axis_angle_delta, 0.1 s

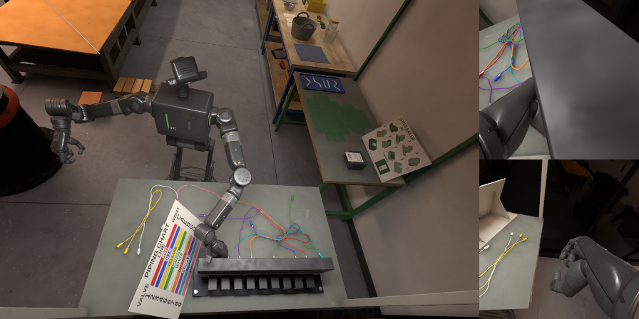R 370 -371 1164, 6 35 -93, 99 -17 0, 14, tips 18 26 106, 17 68 108, 6 44 74, -10 40 66, -22 40 59. L 646 312 895, 37 -16 -92, 17 -96 23, 1, tips 16 -35 105, 18 -57 108, 7 -45 63, -10 -44 55, -22 -42 50. Base. Camera 846 277 2057, -58 5 -81, -12 98 15

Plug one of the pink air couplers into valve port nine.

right position: 0.2 0.0 0.0; gripper: 1.5; thumb: 0.0 0.0 0.1; index: 0.0 0.0 0.0; middle: 0.0 0.0 0.0; ring: 0.0 0.0 0.0; little: 0.0 0.0 -0.1
left position: -0.3 -0.1 0.0; rotation: -0.59 0.08 -0.81 0.2; gripper: 0.0; thumb: 0.4 -1.4 -0.7; index: 0.3 1.6 -1.0; middle: 0.0 0.0 0.0; ring: 0.0 0.0 0.0; little: 0.0 0.0 0.0
base: 0.0 0.0 0.0
